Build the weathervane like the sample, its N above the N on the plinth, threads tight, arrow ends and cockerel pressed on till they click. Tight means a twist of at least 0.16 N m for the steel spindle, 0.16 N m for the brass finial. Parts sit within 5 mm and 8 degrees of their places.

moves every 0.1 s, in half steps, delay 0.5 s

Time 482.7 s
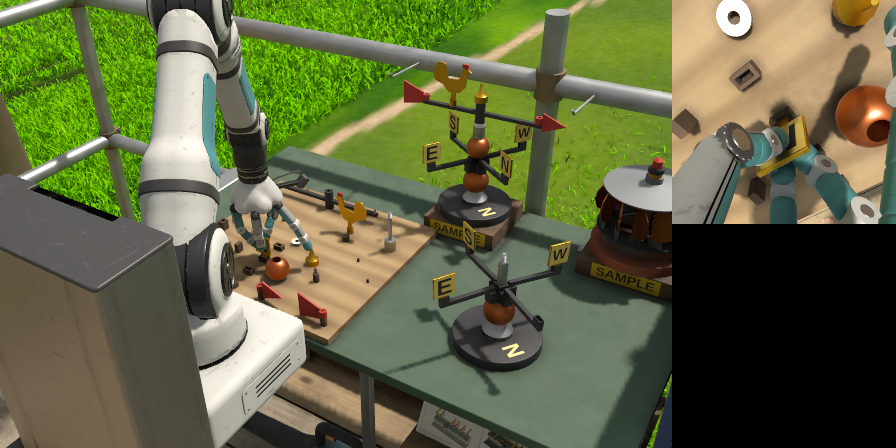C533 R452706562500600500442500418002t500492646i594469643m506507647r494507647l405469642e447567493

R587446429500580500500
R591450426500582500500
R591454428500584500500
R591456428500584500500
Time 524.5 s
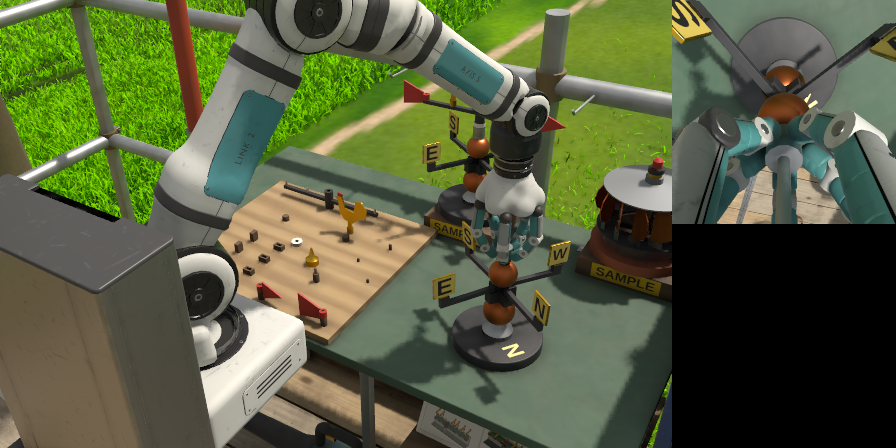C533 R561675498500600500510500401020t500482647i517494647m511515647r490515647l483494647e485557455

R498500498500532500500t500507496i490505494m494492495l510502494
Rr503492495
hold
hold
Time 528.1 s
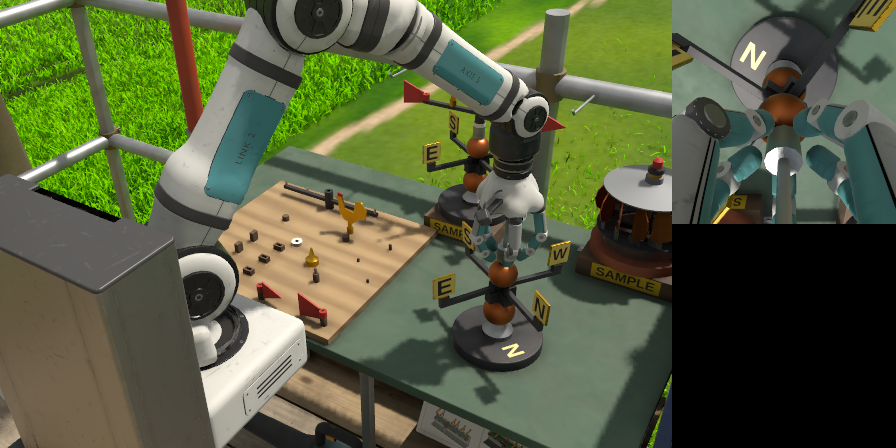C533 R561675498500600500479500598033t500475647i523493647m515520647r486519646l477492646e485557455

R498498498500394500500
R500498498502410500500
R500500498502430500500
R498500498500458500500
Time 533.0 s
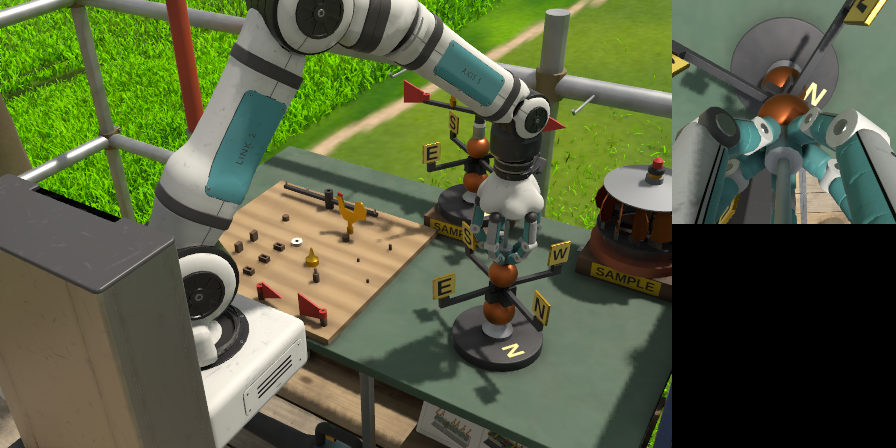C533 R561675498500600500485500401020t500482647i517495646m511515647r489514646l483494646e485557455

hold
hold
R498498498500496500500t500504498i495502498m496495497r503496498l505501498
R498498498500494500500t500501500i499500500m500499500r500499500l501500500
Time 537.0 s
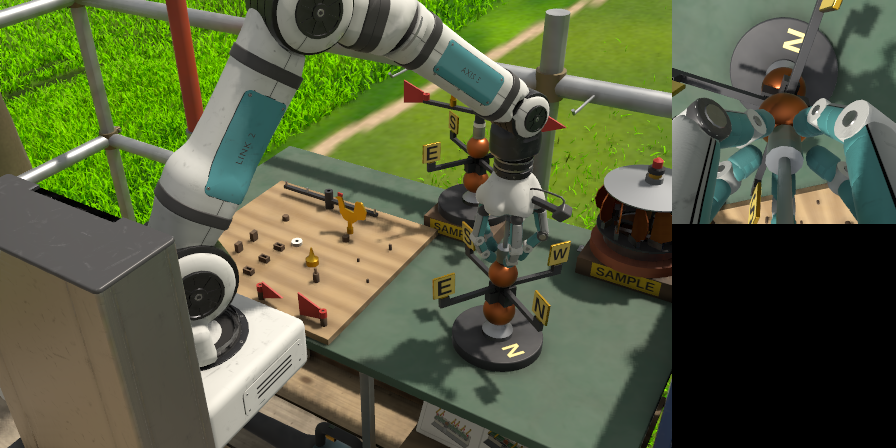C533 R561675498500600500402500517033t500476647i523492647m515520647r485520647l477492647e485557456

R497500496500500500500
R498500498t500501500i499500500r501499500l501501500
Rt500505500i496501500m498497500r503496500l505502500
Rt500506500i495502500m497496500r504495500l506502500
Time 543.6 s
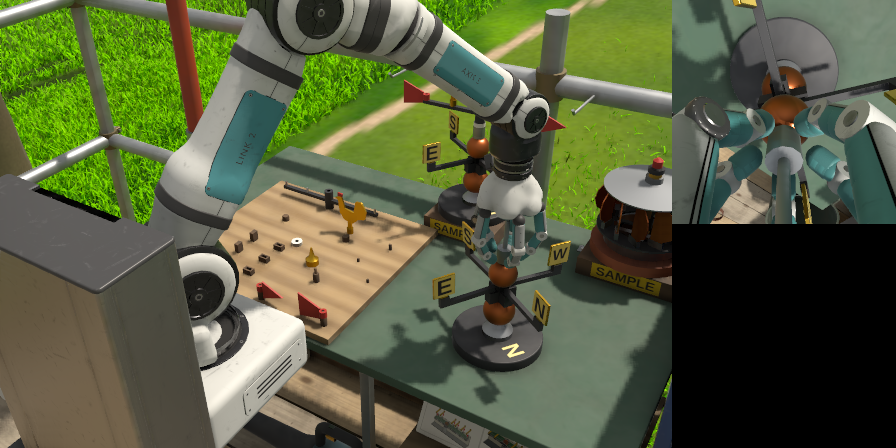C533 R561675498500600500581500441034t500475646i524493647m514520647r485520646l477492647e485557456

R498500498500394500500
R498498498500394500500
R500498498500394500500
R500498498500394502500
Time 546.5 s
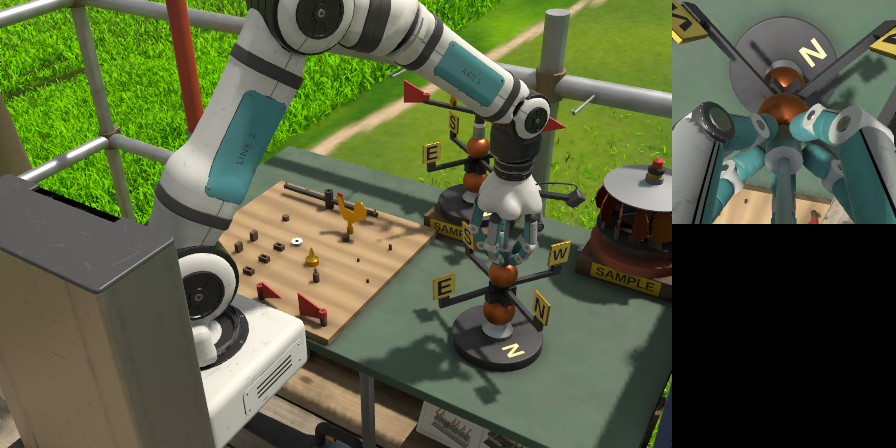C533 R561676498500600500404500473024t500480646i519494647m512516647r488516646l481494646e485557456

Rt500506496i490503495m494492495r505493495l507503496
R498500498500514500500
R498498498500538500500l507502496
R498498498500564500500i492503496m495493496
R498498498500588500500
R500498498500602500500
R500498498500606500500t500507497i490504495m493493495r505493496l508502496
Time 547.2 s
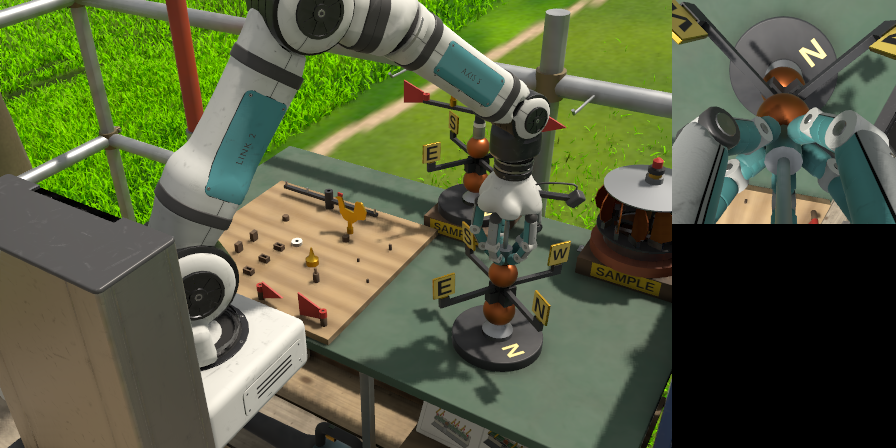C533 R561676498500600500404500473020t500482647i517495647m511514647r489515646l483494646e485557456

R500498498500606500500
R498498498500606500500
R498498498500606500500
R500500498500606500500
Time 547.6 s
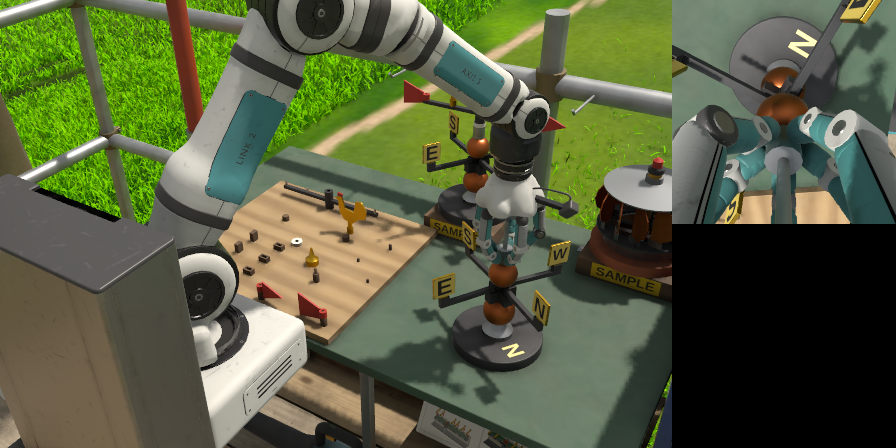C533 R561676498500600500402500518020t500481646i517494647m511514647r489515646l483494646e485557456

R500498498500606500500
R500498498498606500500
R500500498498606500500
R500498498500606500500
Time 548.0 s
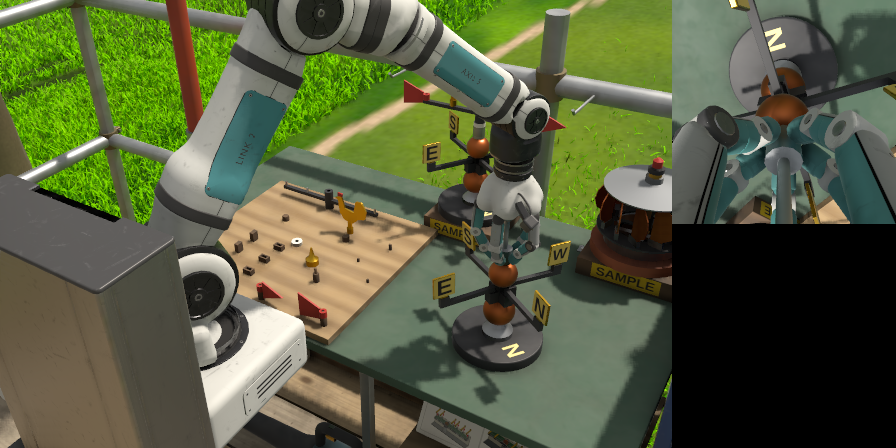C533 R561676498500600500452500588020t500482646i517495647m510514647r489515646l483494646e485557455

R500498498500606500500
R500500498500606500500
R500498498500606500500
R500498498500606500500
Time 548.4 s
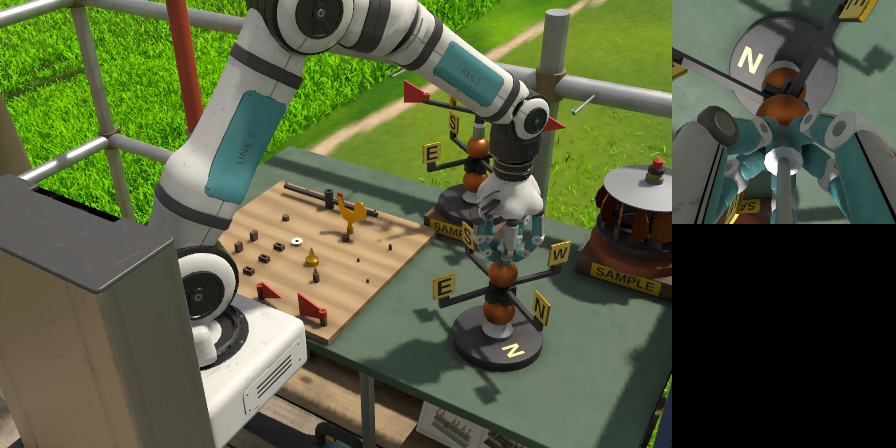C533 R561676498499600500529500596020t500482646i517495647m510514647r489515646l483494646e485557456

R499500496500606500500
R497498496500606498500
R497498496500606500500
R498500498500604500500
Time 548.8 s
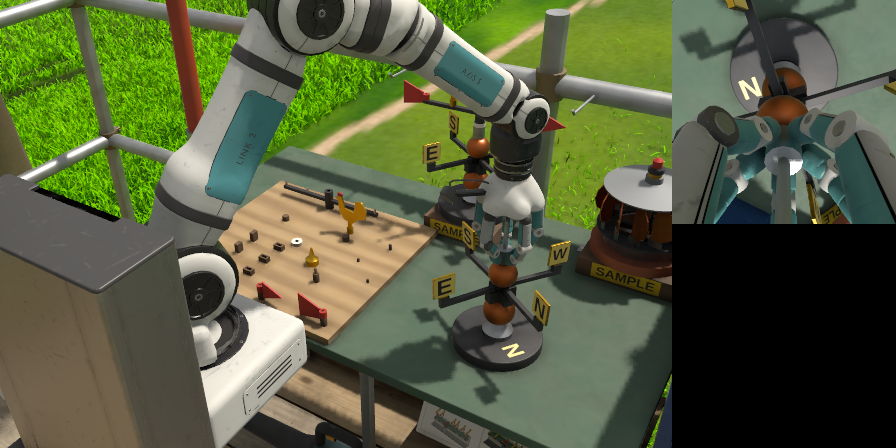C533 R561676498499600500584501555020t500482646i517495647m510514647r489515646l483494646e486557456

R500500498500606500500
R497498496500606500500
R497498496500606500500
R498500498500606500500
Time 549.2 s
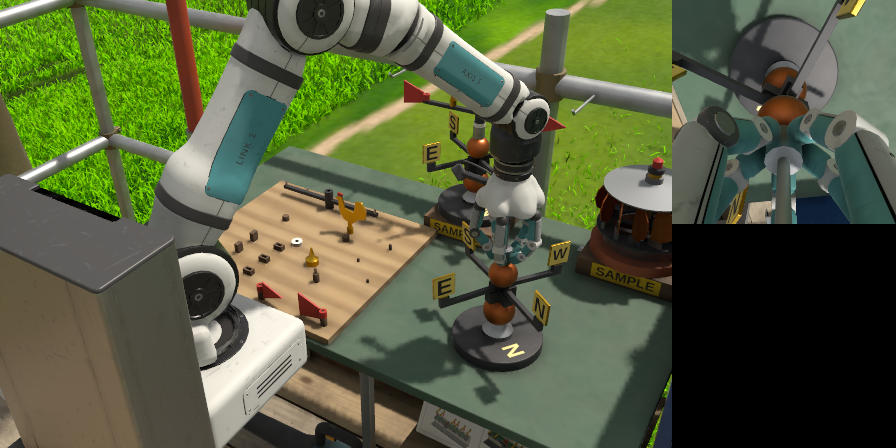C533 R561676498500600500598500478020t500482646i517495647m510514647r489515646l483494646e485557456

R498498498500606500500
R498498498500606500500
R498500498500606500500
R498498498500598500500
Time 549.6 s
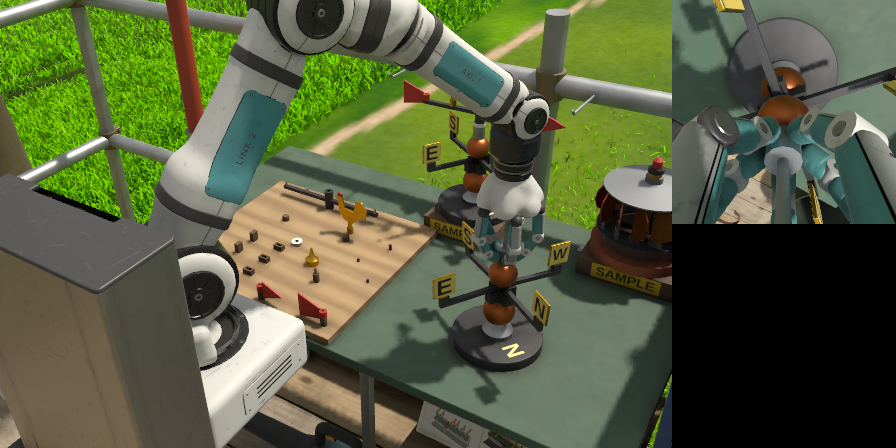C533 R561676498500600500544500410020t500482646i517495647m510514647r489515646l483494646e485557455

R498498498500578500500
R498500498500554500500
R498498498500526500500
hold
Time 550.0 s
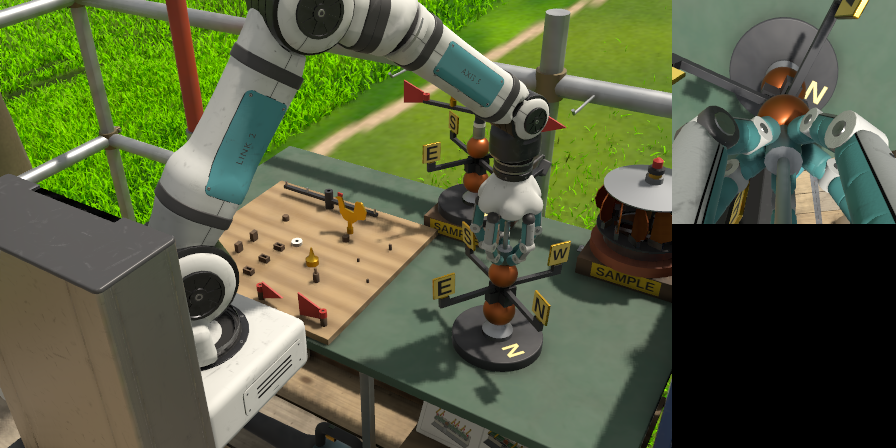C533 R561676498500600500476500403020t500482646i517495647m510514647r489515646l483494646e485557456

hold
R498498498500496500500t500504498i494502497m496495497r503495497l505501498
R498498498500494500500t500501500i499500500m499499500r501499500l501500500
R498498498500492500500t500499500i501500500m500501500r500501500l499500500
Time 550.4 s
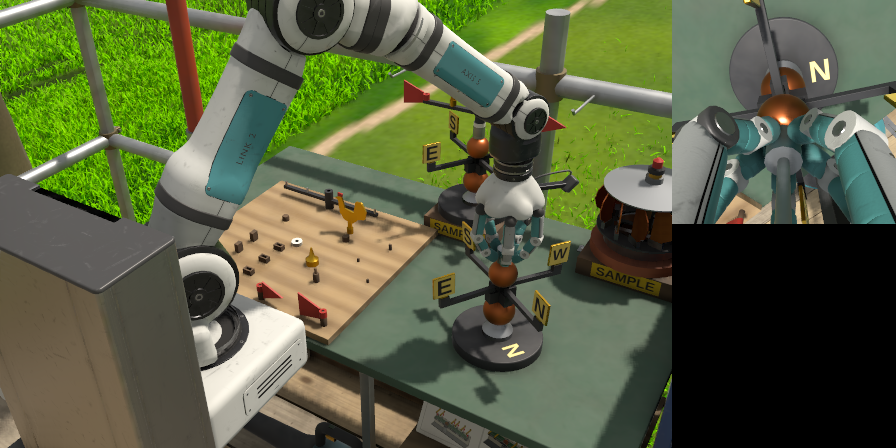C533 R561676498500600500425500434020t500482646i517495647m510514647r489515646l483494646e485557456

R498500498500488500500m501501500r500501500
R498500498500478500500t500499499i501500499r500501499l499500499
R500500498500462500500m501501500r499501500l499500500
R500500498500434500500t500496500i504498500m502503500r497503500l496499500
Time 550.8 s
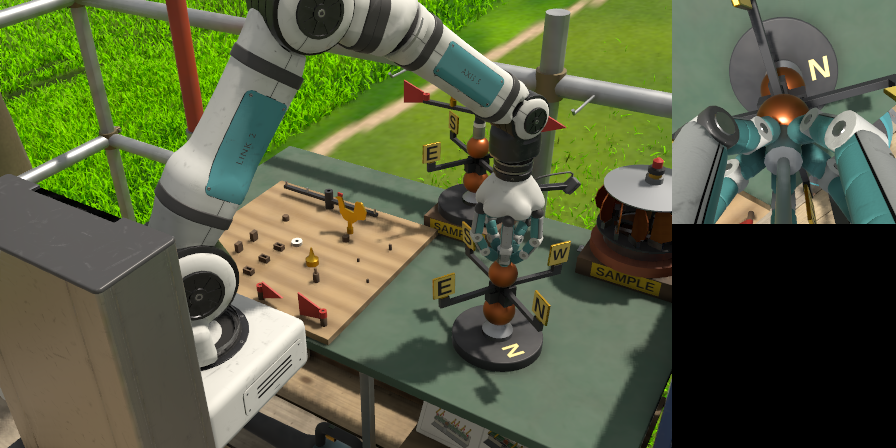C533 R561676498500600500425500434020t500482647i517495647m510514647r489515646l483494646e485557456

R498500498500408500500t500496500i506497499m503504499r498503500l495499500
R498498498502396500500i504498500l496499500
R500498498502394500500r499502500l498500500
R500498498500394500500
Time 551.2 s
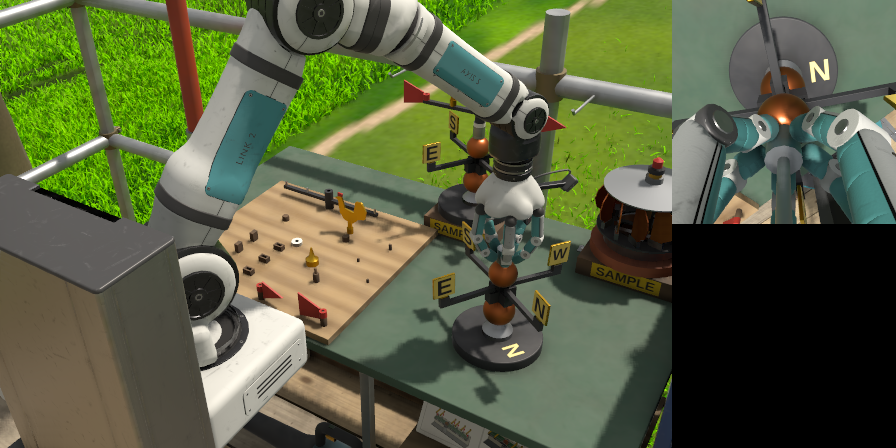C533 R561676498500600500432500427024t500480647i519495647m511516647r488516647l481493646e485557456

R500500498500394500500
R498500498500392500500
R498500498500392500500
R498498498500394500500
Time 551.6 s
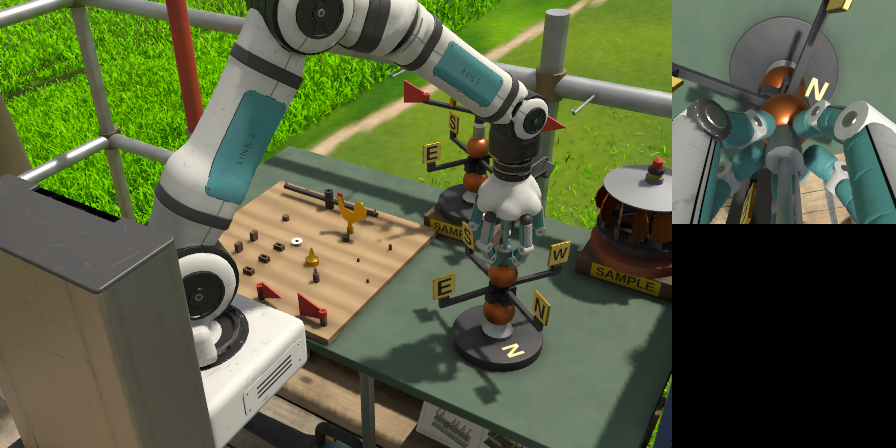C533 R561676498500600500498500400031t500476646i523493647m514519646r486519646l477492646e485557455

R500498498500394500500
R500500498500392500500
R500500498500392500500
R498500498500394500500
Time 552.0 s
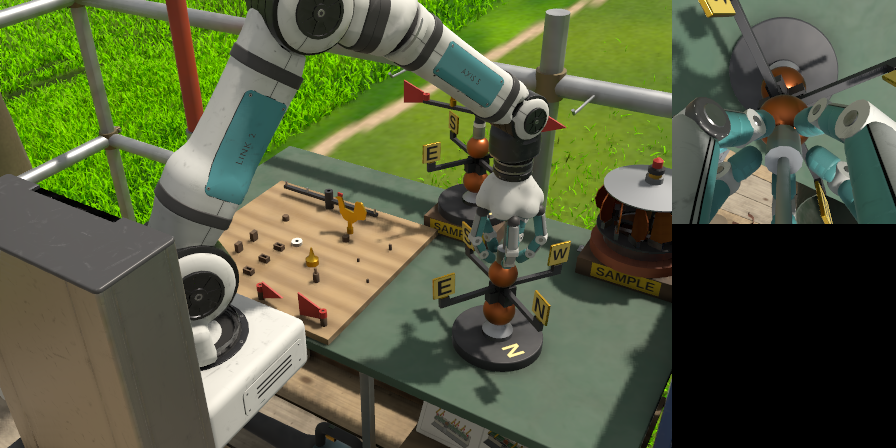C533 R561676498500600500570500429033t500476646i524492647m514520646r485520646l477493646e485557456

R498498498500394500500
R500498498500394500500
R500498498500394500500
R498500498500392500500
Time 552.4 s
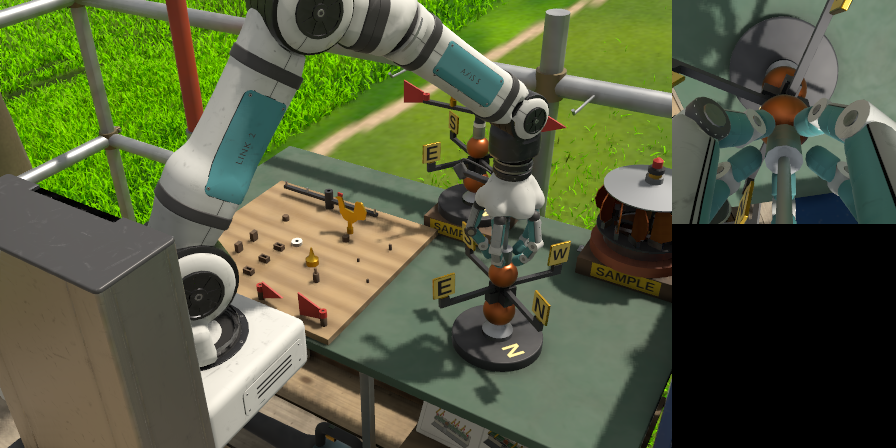C533 R561676498500600500600500491033t500476646i524492647m514520646r485520646l477493646e485557456

R498500498500392500500
R500500498500394500500
R500500498500394500500
R498498498500394500500
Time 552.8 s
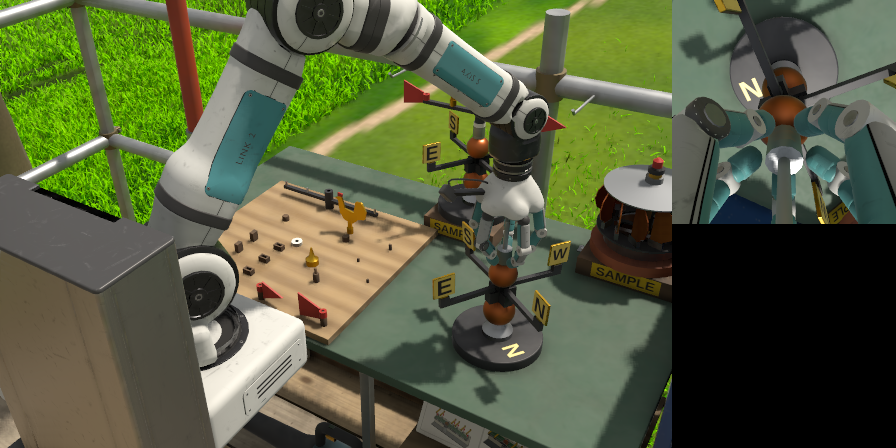C533 R561676498500600500569500573033t500476646i524492647m514520646r485520646l477493646e485557456

R498498498500392500500
R498500498500394500500
R500500498500412500500
R500498498500436500500
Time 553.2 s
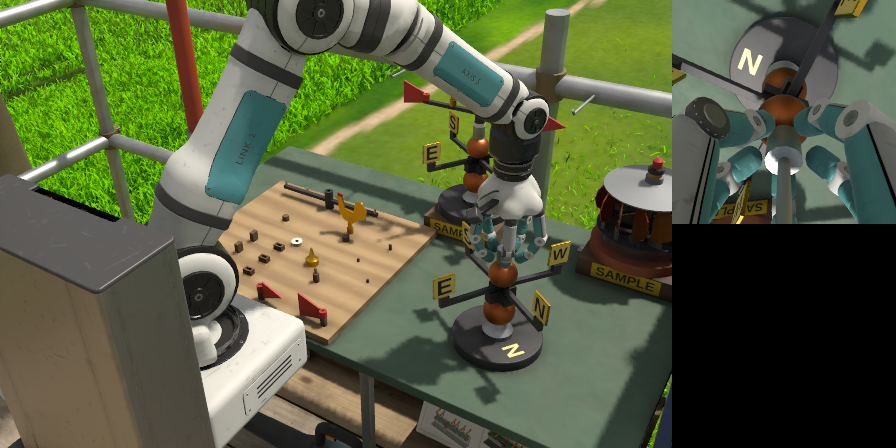C533 R561676498500600500495500600033t500476646i524492647m514520646r485520646l477493646e485557456

R498498498500464500500
hold
hold
R500500498502500500500
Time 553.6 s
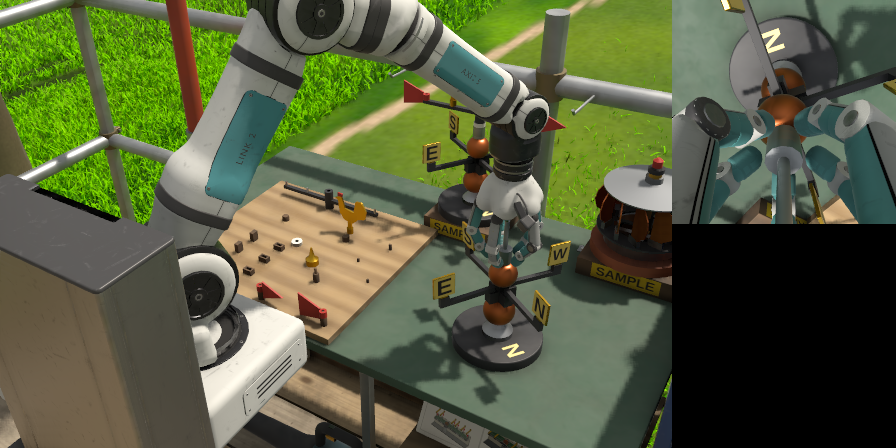C533 R561676498500600500432500573033t500476646i524492647m514520646r485520646l477493646e485557456

hold
hold
Rt500501500i498500500m500499500r501499500l501500500
Rt500504500i495501500m498497500r503496500l504501500
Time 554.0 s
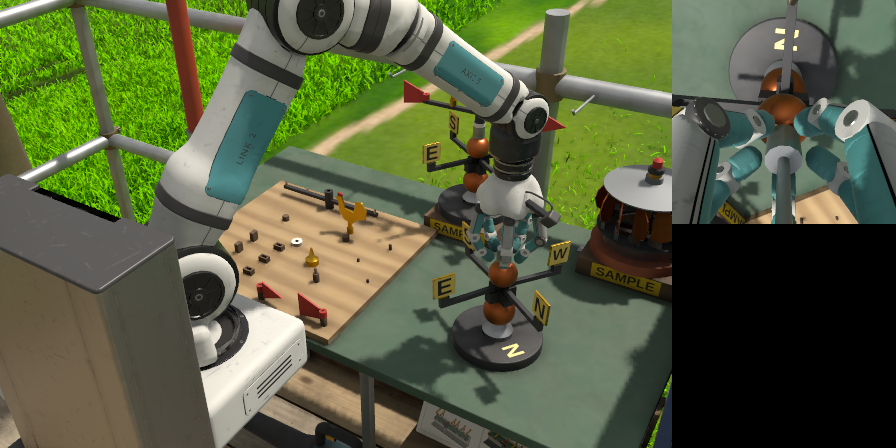C533 R561676498500600500413500549033t500476646i524492647m514520646r485520646l477493646e485557456

hold
Rt500504500i495502499m497497500r503496500l504501500
Rt500504500i494502499m497496500r503496500l504501500
Rt500504500i495502500r503496500l504501500
Rt500499500i500501500m497496500r501500500l504502500
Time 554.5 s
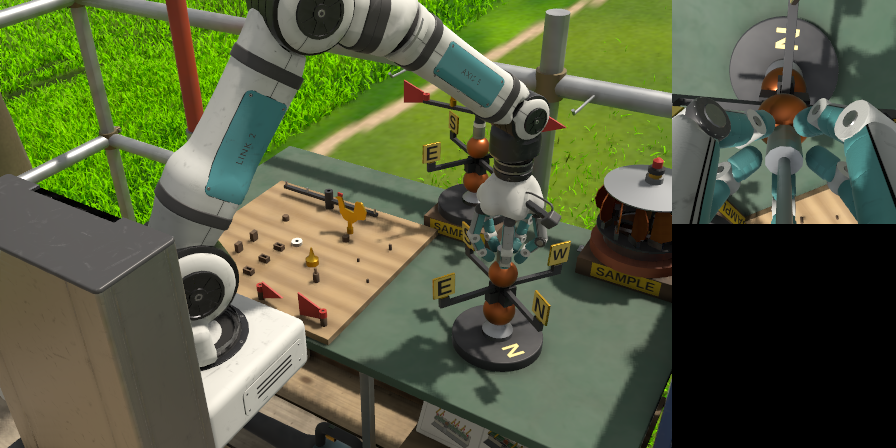C533 R561676498500600500413500549031t500477646i522493647m514519646r486519647l477493646e485557456

Rt500502499i497501498m498497499r503497498l503501499
Rt500506497i492503495m496494496r505493495l507502496
Rt500508496i490503494m494492494r506491494l509503494
R498500498500502500500i490503495r506492495
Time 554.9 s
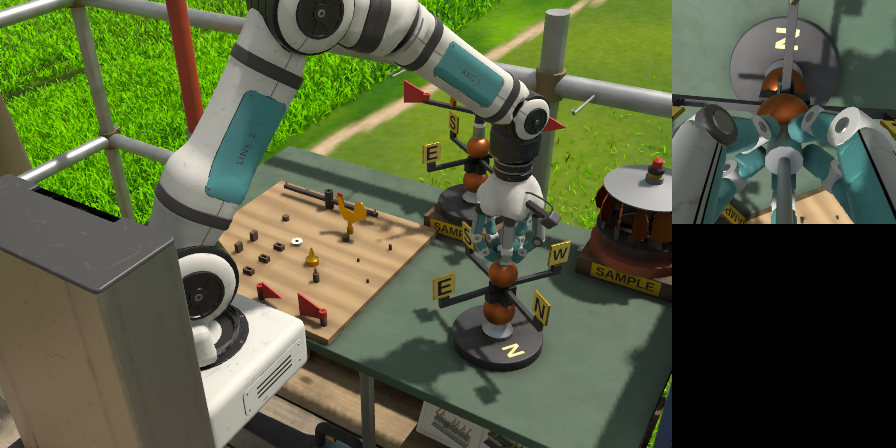C533 R561676498500600500413500549022t500481647i518494648m511516647r489515648l482494647e485557456

R498498498500522500500t500506497l508502496
R500498498500548500500
R500498498500574500500m495493496
R498498498500594500500
R498498498500604500500
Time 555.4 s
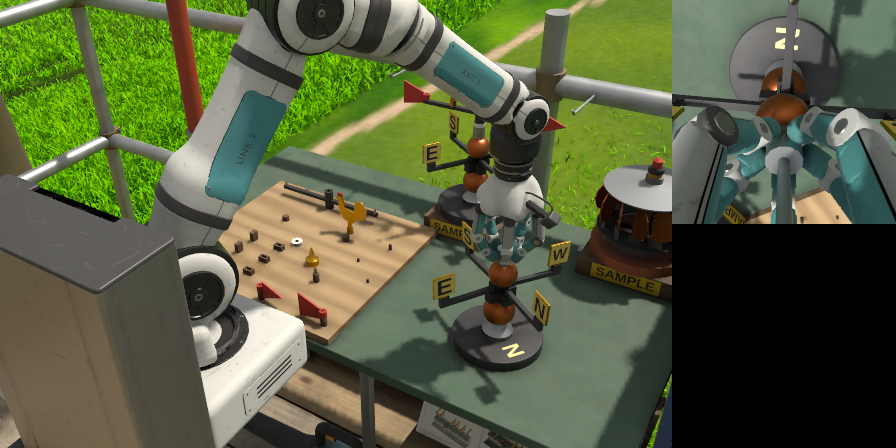C533 R561676498500600500413500549020t500482646i517494646m511515646r489514646l483494646e485557456

R500498498500606500500
R500498498500606500500
R498498498500608500500
R498498498500608500500
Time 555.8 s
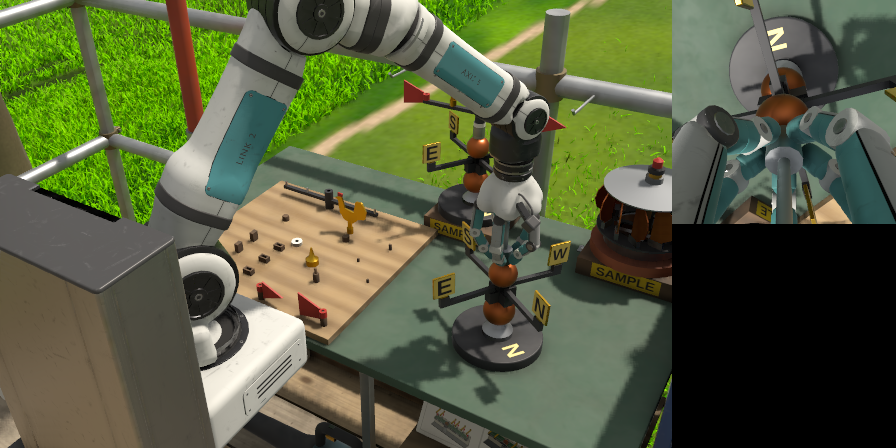C533 R561676498500600500449500586020t500482646i517494646m511515646r490514646l482495646e485557456

R500498498500606500500
R500498498500606500500i491505495r505492495l509501495
R498498498500606500500
R498498498500608500500
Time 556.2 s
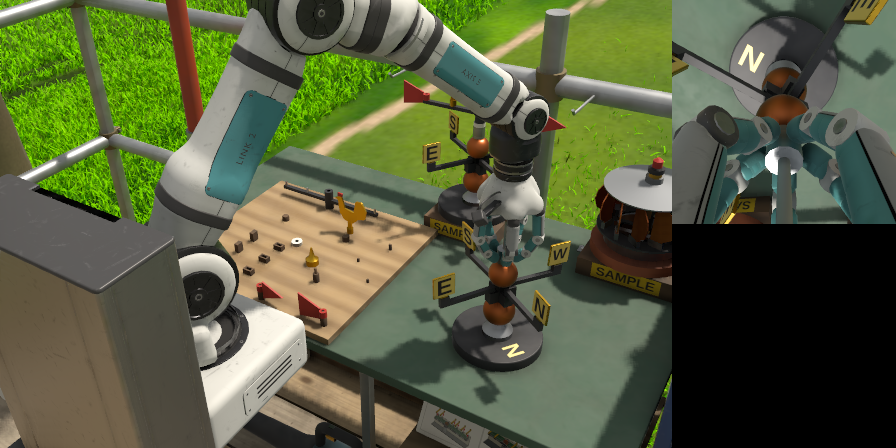C533 R561676498500600500526500597020t500482646i517494646m511515646r490515646l483495646e485557456

R498498498500608500500
R500498498500606500500
R500498498500606500500
R498498498500606500500
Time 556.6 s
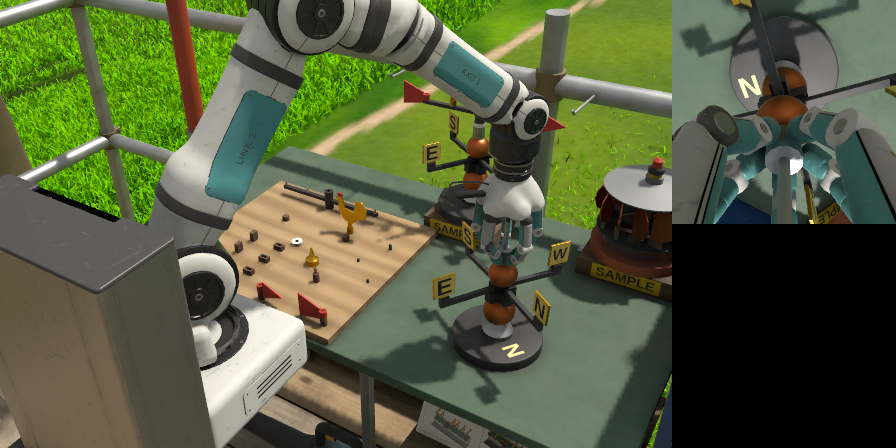C533 R561676498500600500582500557020t500482646i517494646m511515646r490514646l483494646e485557456

R498498498500606500500
R498498498500608500500
R500498498500608500500i492506495m492494495r502491496l509499496
R500498498500608500500i493509495m491496495r500489496l508499497
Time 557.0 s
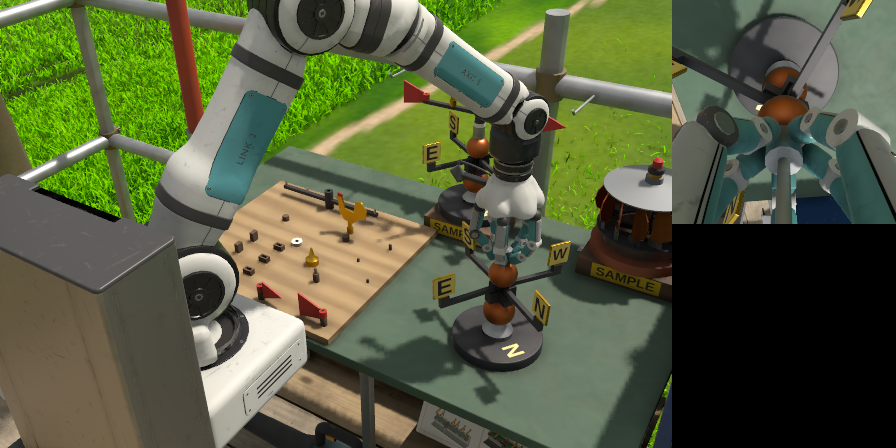C533 R561676498500600500598500481020t500482646i517494646m511515646r489514646l483494646e485557456

R497498496500602500500r498487496l509497496
R498498498500584498500i494509496m490499497l510495496
R497500496500564500500
R498500498500534500500
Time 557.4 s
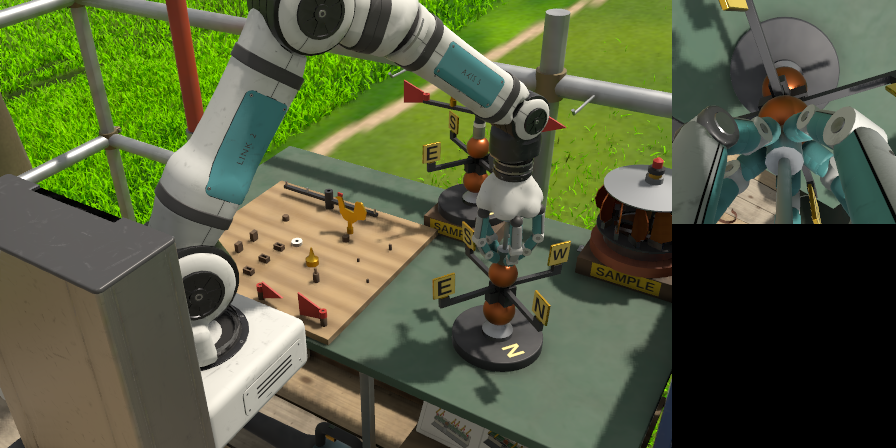C533 R561676498500600500546500411020t500482646i516492646m513512646r493517646l482496646e486557456

R498500498500512500500
Ri493506496m491497496l509503496
Rl508505496
Rt500507496i491506494m492493494r504487493l509506495
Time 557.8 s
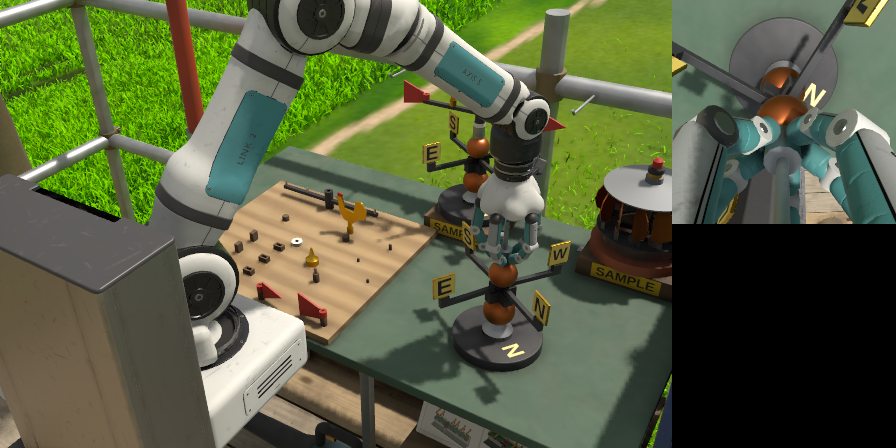C533 R561676498500600500485500401020t500482646i516495646m512513646r490515647l482494646e485557456

Rt500510495i487507492m491490493r505484491l512507493
R498500498500502500500m491489493r506484491
R498498498500512500500m492489493l512508493
R498498498500524500500
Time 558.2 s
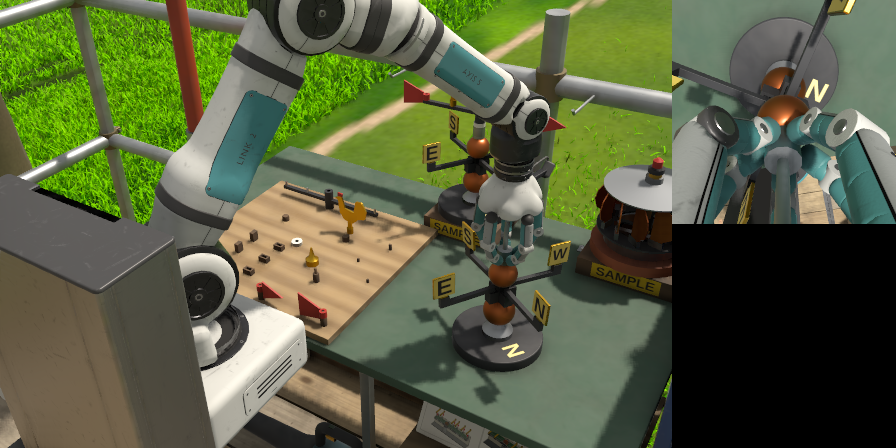C533 R561676498500600500480500402020t500482646i516494646m509515646r489515647l484492646e486557456

R497498496500534500500i487508492r505484491
R497498496500538500500r504483491
R498500498500540500500i488510493r503482491
R498498498500540500500
R497498496500536500500i489512493m489491493r501481491l513504493
R497500496500530500500i489512492l514502492
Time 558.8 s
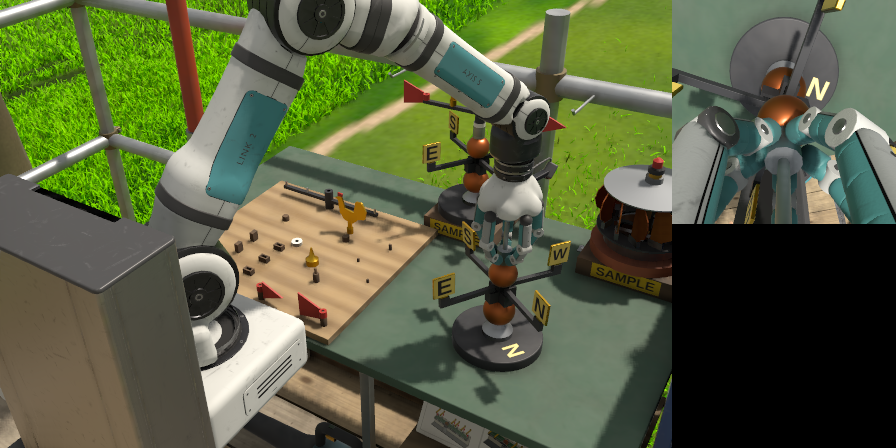C533 R561676498500600500468500405019t500483646i516493646m510514646r490515647l483494646e486557456

R498500498500522500500
R498498498500514500500m488494494l515500492
R498498498500508500500m486495493l516499492
hold
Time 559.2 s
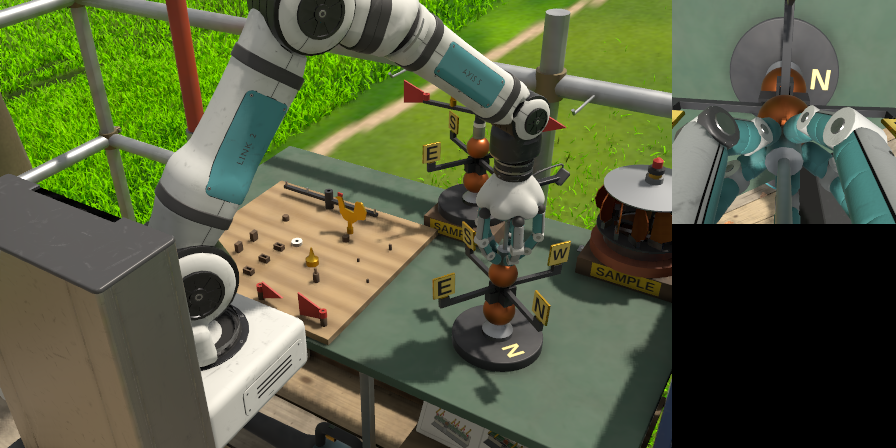C533 R561676498500600500446500416020t500483646i515492646m512513646r492516646l483496646e486557456

hold
Rt500507496i492506495m490496495r505489494l511500495
Rt500502499i498502499m497499499r501496499l503500499
Rt500499500i501500500m500501500r500501500l499500500
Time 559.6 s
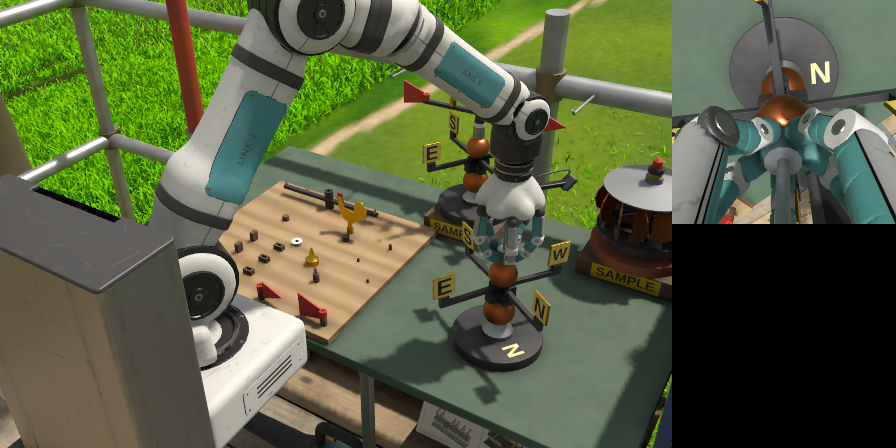C533 R561676498500600500432500426019t500483646i515494646m513512646r488514646l482497646e486557456

Rm500501500r499500500
R498500498t500499500m500501500r499500500
Ri501500500r499500500l499499500
Rt500497499i503500499m501503499r498503499l497498499
Rt500492500i508499500m503508500r496507499l493496500
Rt500493500i508499500m503508500
Rm501506501r498504500l496497501
hold
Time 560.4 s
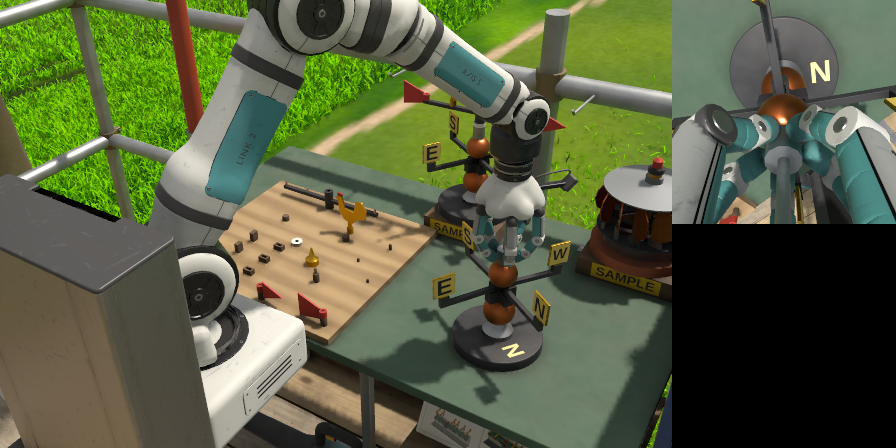C533 R561676498500600500432500427023t500480647i517492647m514513646r488515647l480497646e486557456

Ri501500500
hold
hold
R498484498
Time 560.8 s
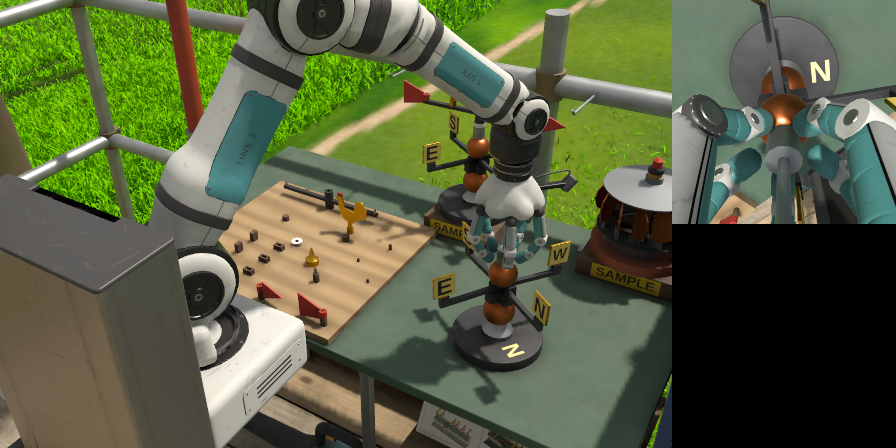C533 R561676498500600500432500427037t500473646i525492646m516520646r484521646l474493646e486557456

R498466498
R500442498
R500426498
R498426498
R498436498
R500454498
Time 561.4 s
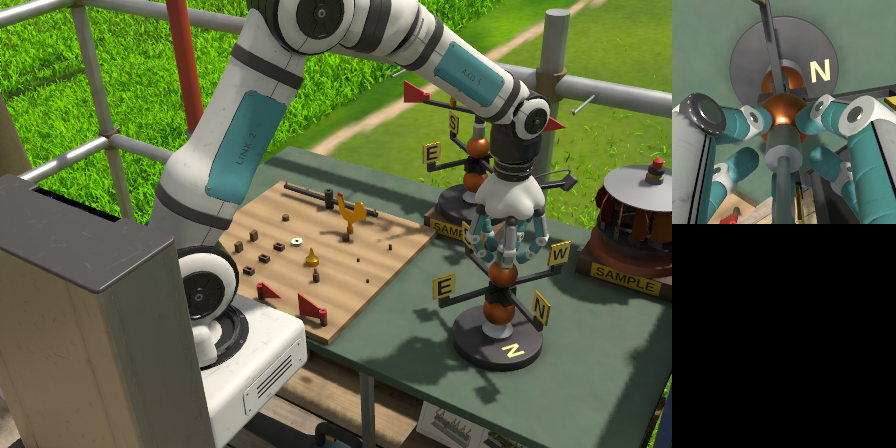C533 R561675498500600500432500427038t500473646i526491646m516522646r484521646l474492646e485557455

R500472498
R500486498
hold
hold
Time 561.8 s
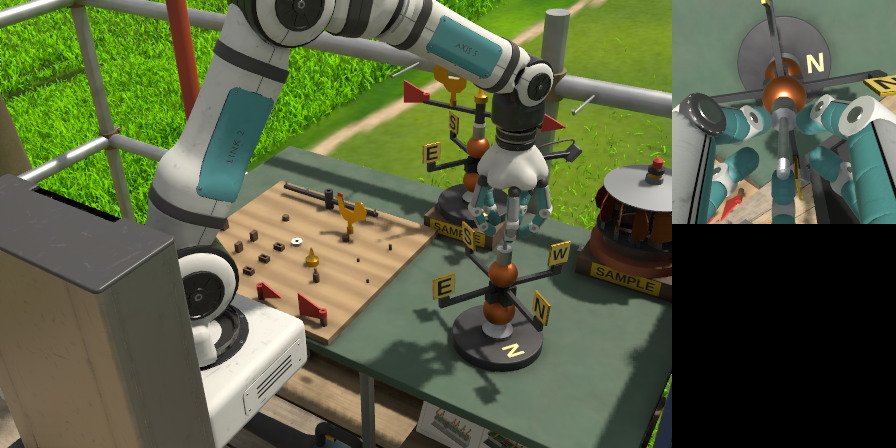C533 R561659498500600500432500427038t500473646i526491646m516522646r484521646l474492646e479553452

Rr500501501
Rt500491503i512496504m505508503r495508503l488496504
Rt500471506i536488506m517524506r483524506l461487506
Rt500455504i563480498m529540503r471540503l439480498
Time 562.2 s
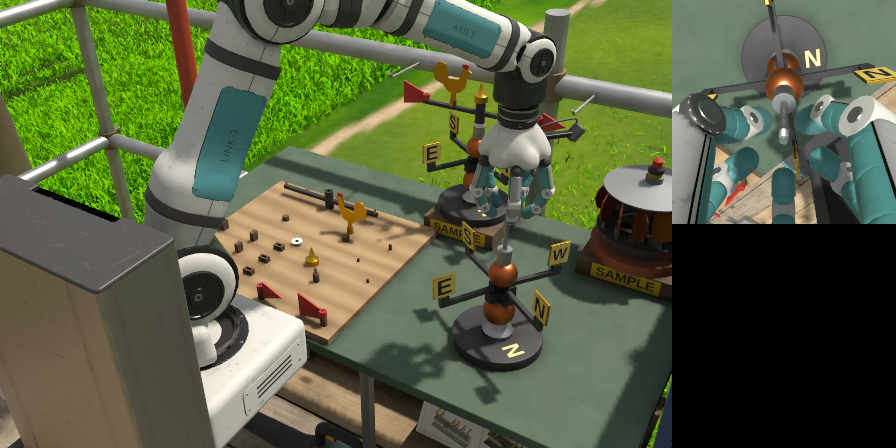C533 R561654498500600500432500427038t500473646i526491646m516522646r484521646l474492646e478552451

Rt500451497i565479486m531542497r469542497l433478484
Rt500465495i551484478m522530494r478530494
Rt500481495i529491482
Ri515495489l488496491
Ri507498494l491497492
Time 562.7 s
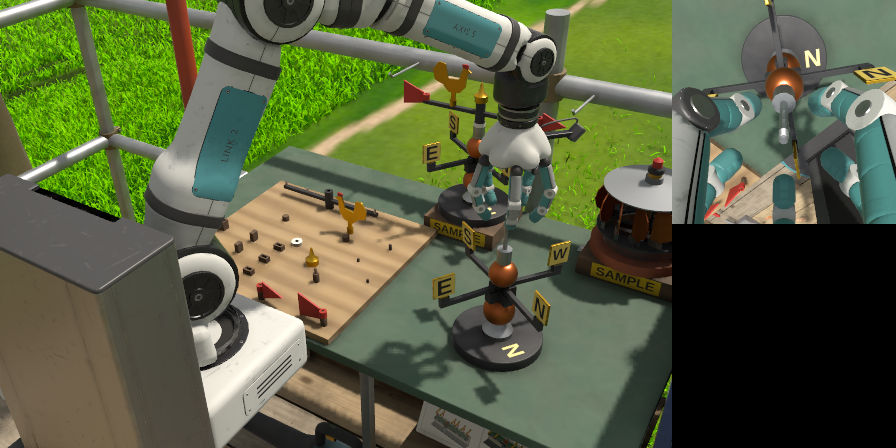C533 R561654498500600500432500427074t500454651i548484652m526536651r474536651l451485653e478552451

hold
R498498498t500504500m499499500r501499500
R498494498t500508500m497496500r503496500
R498490500500498500500t500511500m495493500r505493500
